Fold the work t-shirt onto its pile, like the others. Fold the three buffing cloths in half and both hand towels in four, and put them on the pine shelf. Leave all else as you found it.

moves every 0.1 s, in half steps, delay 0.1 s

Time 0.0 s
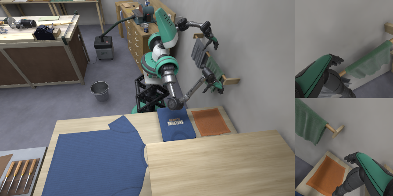C550 R622695425500600501599500514096t515488623i521606624m504606625r487607622l472604602e557717412 L641672531500600500401500487096t515512623i521394624m504394625r487393622l472396602e590651605

hold
B498500500
B493500500
B486500500
B478501500
B471501500
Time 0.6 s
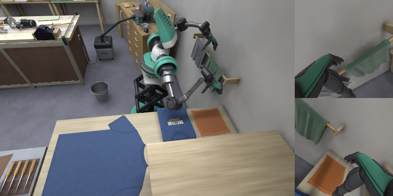C550 R619695425499600501599501514096t515488623i521606624m504606625r487607622l472604602e554717411 L638673531499600500401499487096t515512623i521394624m504394625r487393622l472396602e587651605

B464501500
B458501500
B452501500
B447501500
B442502500
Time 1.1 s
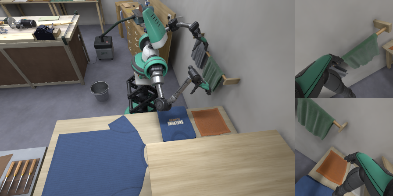C550 R596695422499600501599500514096t515488623i521606624m504606625r487607622l472604602e534717409 L615672528499600500401499487096t515512623i521394624m504394625r487393622l472396602e566651603

B438502500
B434501500
B432501500
B430502500
B429502500
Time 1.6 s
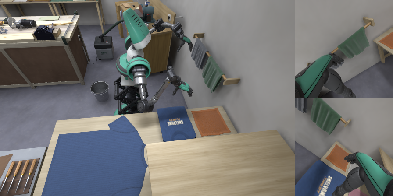C550 R561695418500600501599500514096t515488623i521606624m504606625r487607622l472604602e499717405 L580672524500600500401500487096t515512623i521394624m504394625r487393622l472396602e532651599

B428502500
B428502500
B429502500
B431501500
B434501500
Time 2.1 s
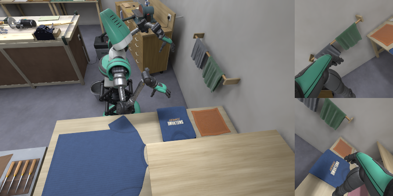C550 R522695414500600501599500514096t515488623i521606624m504606625r487607622l472604602e461717401 L541672520500600500401500487096t515512623i521394624m504394625r487393622l472396602e493651594

B438502500
R503500501 B442502500
B446501500
B451501500
L502500499 B457501500
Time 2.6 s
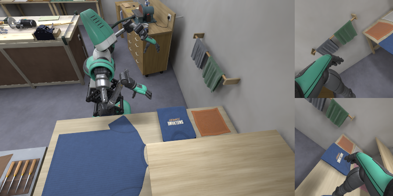C550 R490694410500600501599500514096t515488623i521606624m504606625r487607622l472604602e428717397 L509672517500600500401500487096t515512623i521394624m504394625r487393622l472396602e460651591

B464501500
B470501500
B477501500
B484500500
B492500500
